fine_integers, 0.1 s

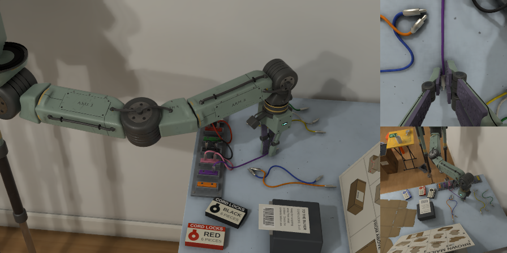R 908 -62 17, 0 0 -100, -42 91 0, 8. Base. Camera 573 -1135 1015, 8 76 -64, 100 -10 0
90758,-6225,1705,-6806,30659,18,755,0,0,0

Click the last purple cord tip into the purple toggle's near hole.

90743,-6172,1537,-6795,30671,53,0,-2,-3,2
